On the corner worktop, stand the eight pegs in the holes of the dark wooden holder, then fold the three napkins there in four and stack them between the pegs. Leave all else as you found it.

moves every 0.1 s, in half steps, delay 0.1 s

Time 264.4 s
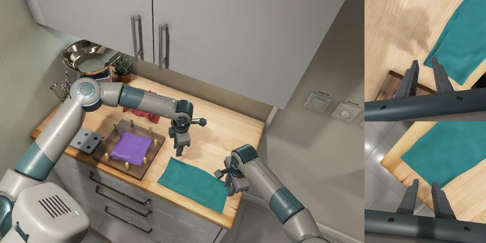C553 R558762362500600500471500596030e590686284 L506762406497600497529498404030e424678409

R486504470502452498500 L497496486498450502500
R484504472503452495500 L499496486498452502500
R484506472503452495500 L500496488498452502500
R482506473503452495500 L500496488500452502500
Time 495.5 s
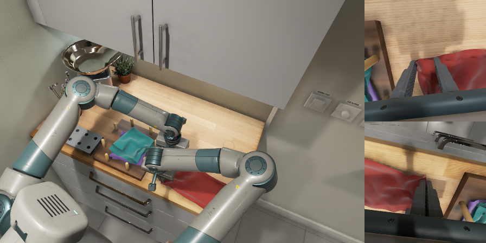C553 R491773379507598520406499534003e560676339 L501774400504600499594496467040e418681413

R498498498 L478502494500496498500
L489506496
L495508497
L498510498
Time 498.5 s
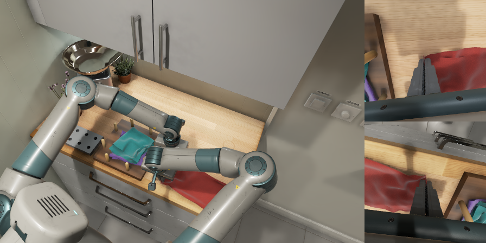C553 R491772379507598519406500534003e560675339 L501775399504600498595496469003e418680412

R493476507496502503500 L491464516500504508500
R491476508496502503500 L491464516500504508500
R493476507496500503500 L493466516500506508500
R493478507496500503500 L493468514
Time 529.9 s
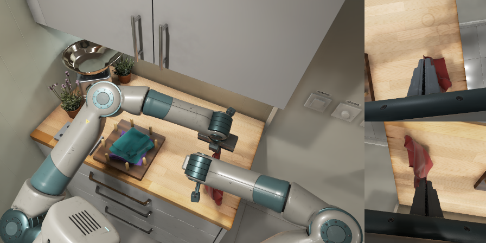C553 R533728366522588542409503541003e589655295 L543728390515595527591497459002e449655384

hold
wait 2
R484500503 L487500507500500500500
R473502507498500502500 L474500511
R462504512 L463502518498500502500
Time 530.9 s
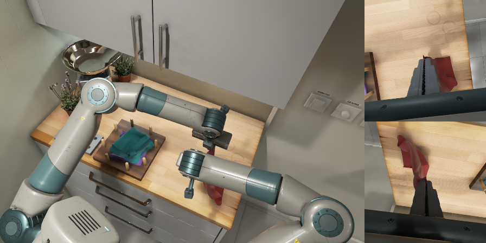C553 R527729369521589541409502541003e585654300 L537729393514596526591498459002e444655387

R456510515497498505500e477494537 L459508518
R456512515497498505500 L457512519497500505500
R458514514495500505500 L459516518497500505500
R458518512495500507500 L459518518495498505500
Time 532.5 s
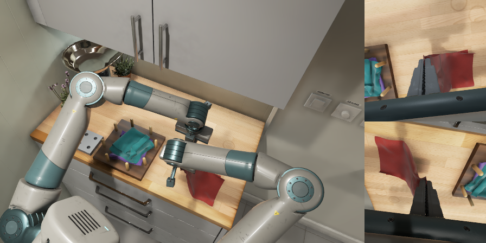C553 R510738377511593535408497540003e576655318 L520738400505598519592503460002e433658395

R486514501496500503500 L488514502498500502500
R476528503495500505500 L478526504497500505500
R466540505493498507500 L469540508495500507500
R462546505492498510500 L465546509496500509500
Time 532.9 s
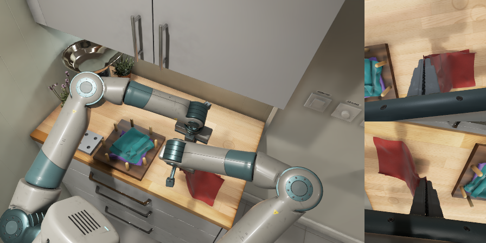C553 R509740377511594534408496540003e576656319 L519740400503598518592504460002e433659396

R460548506492498510500e491532538 L463548509496498509500
R462548505492498510500e491532536 L463548509496498509500
R462548505492500510500e491534536 L463548509496498509500
R462550505492500510500e491538538 L463548509495500507500
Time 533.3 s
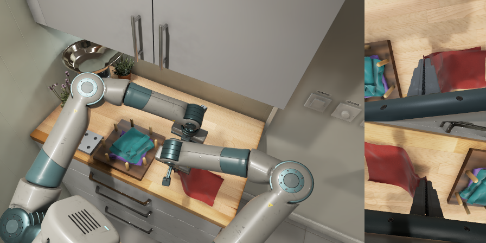C553 R503747378506595530408493539003e574661325 L514747402498599515591507460002e432663399

R464548505494500509500e489538537 L465546509495500507500
R466546505493498507500e490534534 L467546509495500505500
R470544504493498504500 L471544508493500504500
R470542504 L474542505492500502500
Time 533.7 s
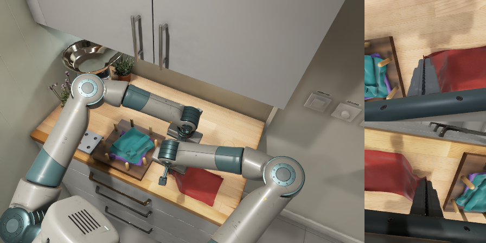C553 R498754380501596527409490539003e572666331 L508755403494599512591510460002e430667401

R472542503492500502500 L474540505
R472542501 L474542505494500499500
R474542501492500502500 L474542505494500499500
R476542501 L477542507492500500500
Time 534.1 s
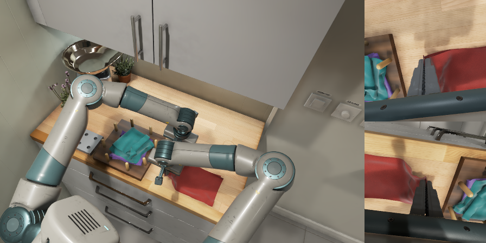C553 R494761381500597523408491539003e569670336 L505761404493599508591509460002e427671404

R476542503492500502500 L477542507492500502500
R476542503 L477540507494500501500
R476542503494500499500 L476540505494500501500
R476538503494500499511 L478538504494500499512
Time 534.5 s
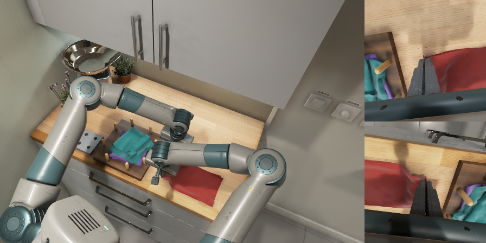C553 R491768382500598520409492540003e566674341 L501768405493600504591508460002e425676407

R482528500 L484526503
hold
hold
hold
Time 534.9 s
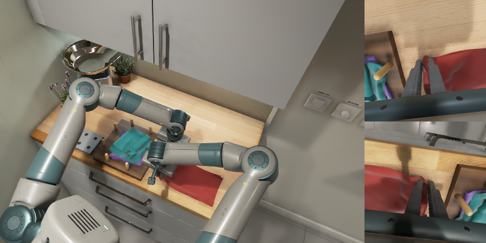C553 R488773382500599517408493540014e563677345 L498773406493600501591507459014e422679409

hold
hold
L498500498
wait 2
L500498498500500500497
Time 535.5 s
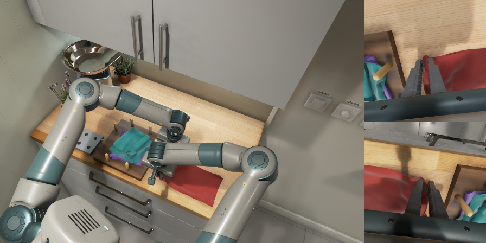C553 R488773382500599517409493540014e563678345 L498773406493600501591507459014e422679409

L500498498500500500509
hold
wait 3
R498500498 L498498498
R490500502 L490500502
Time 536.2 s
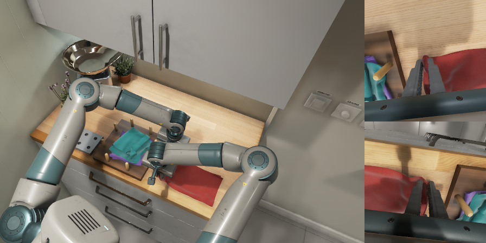C553 R488773382500599517409493540014e563678345 L498773406493600501591507459013e422679409

R483502505500500498500e478498514 L483502505500500498500
R475502509 L475502509
R473502509499500496497 L473500509499500496497
R473498509500500498496 L473496509500500498496
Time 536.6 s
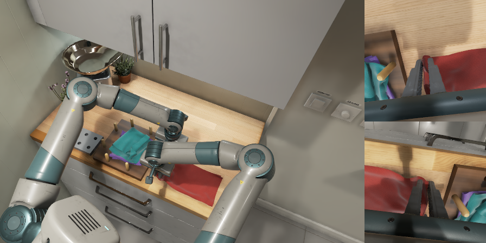C553 R485773383501599517409494540014e561677346 L496773407494600501591506459012e420679410

R477490509500500498494 L475490509
R483476505500500500503 L483476505500500500503
R488462502 L488464502
R494452499 L494452499
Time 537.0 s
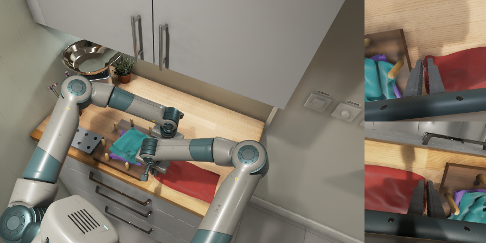C553 R482772385502599516408495540012e557676349 L493772409495600501591505459012e415679411

R498450498 L498450498e498474490
R500462498 L500462498
hold
hold
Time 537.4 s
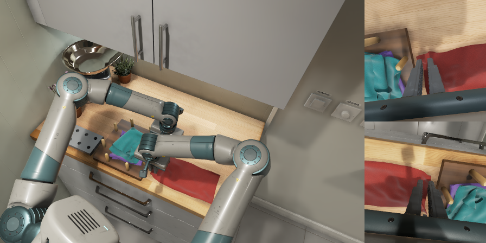C553 R482765385502599516408495540012e557673347 L492765409495600501591505459012e414675410

L500496498
hold
hold
hold
hold
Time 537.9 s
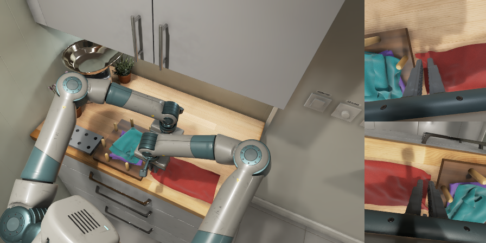C553 R482764385502599516408495540012e557672347 L492765409495600501591505459012e414674409

R500500498 L502498498
hold
L501498496
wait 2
R528496484500500502503 L498480498500500498503
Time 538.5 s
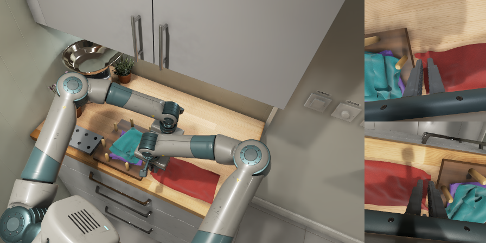C553 R482765385502599516408495540012e557672347 L492765408495600500591505459012e414674409

R556494473499500506507e565504457 L496462499499500496505
R590490458500500508500e602508429 L494444499
R608490448498498511504e619512409 L493438497499502494504
R617490444498498511500 L485440499499504494500
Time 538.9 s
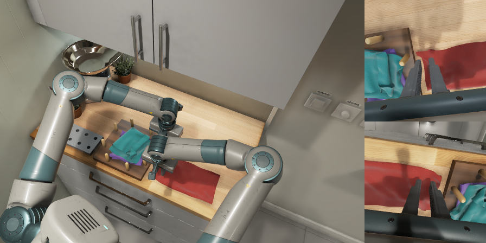C553 R490764381499599516409492540023e564672342 L492759409496600500591503459021e412672409

R622492446498498511503 L478446504501508494503
R617494453496500509500 L474460505499518496500
R611498462495500505503 L474472505500530498503
R606502471492500502500e567528416 L473482505500538498500
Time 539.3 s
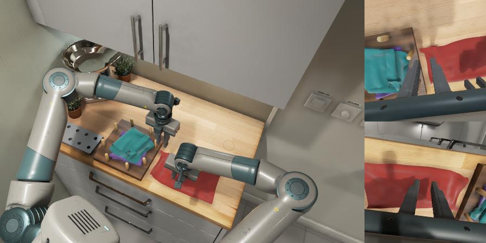C553 R509763373493599515409487539029e584676324 L489751409499600500589501454027e406668408

R602506480489500498503e553520428 L471488506500544500504
R601506486489500498500e539518439 L467492507500546500500
R600508491487500496500 L465494507500548500503
R600510493487500496500 L463496507500548500500
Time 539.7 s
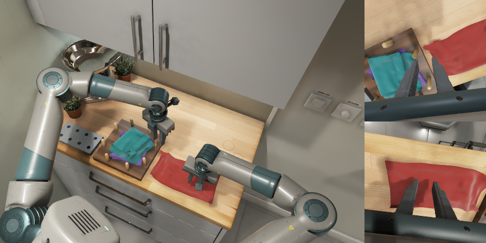C553 R526764370492599510409489540032e594680311 L485749410500600500575500434034e401669409

R597510493489500496504 L463496507500548500504
R584508494491500496500 L463498507500546500500
R568506495493500495500 L463498507498546500504
R542502496 L463498507500546500500
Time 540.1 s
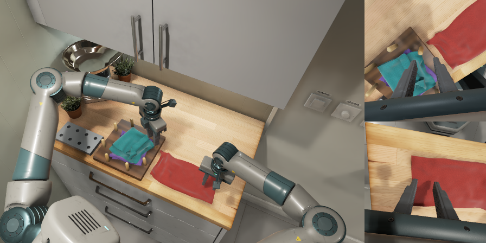C553 R541766369494600504409492540036e599684303 L479749412500600500556500417042e395671410

L461498508500548500503
L461498508500548500500
L461498508500548502504e468510502
L463498507500546502500
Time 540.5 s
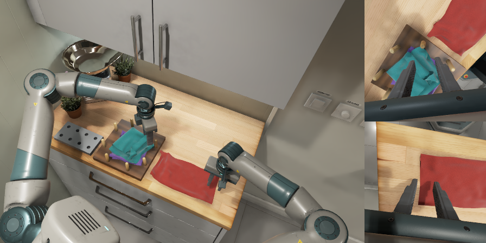C553 R545766369495600503409494540036e600685301 L473749413500600500533500405049e389674411

L463498507500546502503
L465500507500546500500
L465500507498548500504
L465502507498548500500
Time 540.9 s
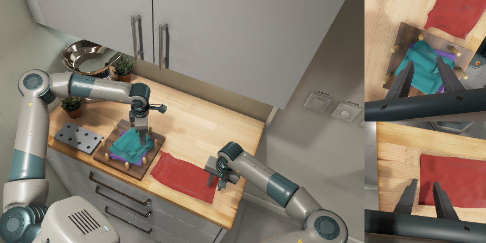C553 R545766369495600503409494540036e600684301 L468749415500600500508501400056e384675411

L467504507500548500503
L469508506500546500500
L469510506500546500503
L467514509500544500500
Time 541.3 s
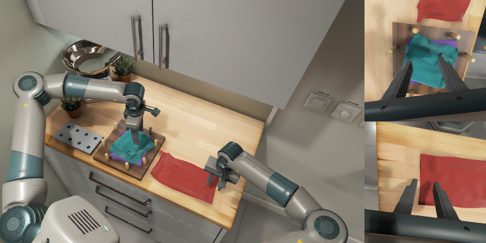C553 R545766369495600503409494540036e600684301 L463750416500600500481500402062e378678412

L465520509500544500500e474520501
L465528509500544500500
L465536507500544500504
L467540507500542500500
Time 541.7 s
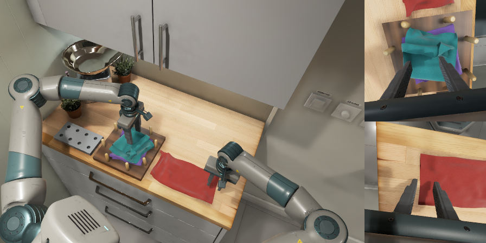C553 R545766369495600503409494540036e600684301 L458754418500600500458500409066e373682412

L471540508500538500500
L480530504500526500500
hold
hold
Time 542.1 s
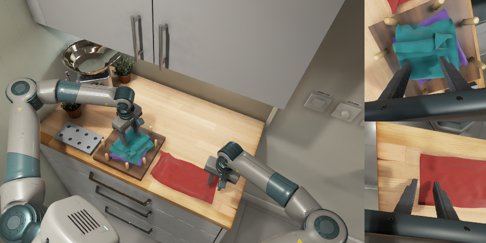C553 R545766369495600503409494540036e600684301 L453760419500600500441500419066e369686412

hold
hold
L500510498
L500520498
L502528498
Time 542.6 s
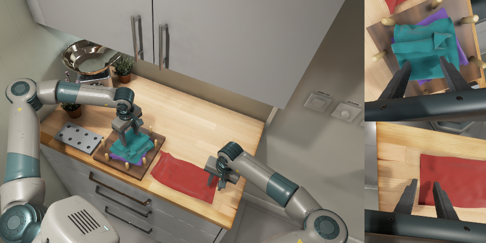C553 R545766369495600503409494540036e600684301 L453760419500600500440500420066e368687412

L503528495
L509522492
L514512487
L519504484
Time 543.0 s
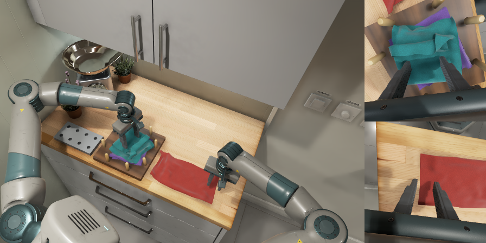C553 R545766369495600503409494540036e600684301 L454765419500600500441500420066e369690413

L521500482
L521498482
L521498482
L521498482
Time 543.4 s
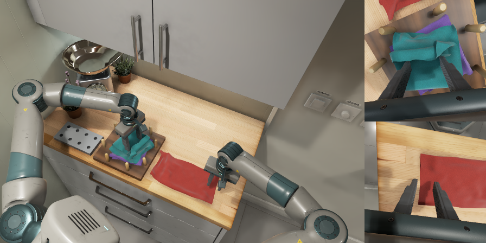C553 R545766369495600503409494540036e600684301 L457766416500600500441500420066e372690414

L521500482e527492503
L521498482e529492502
L521498482
L521498482
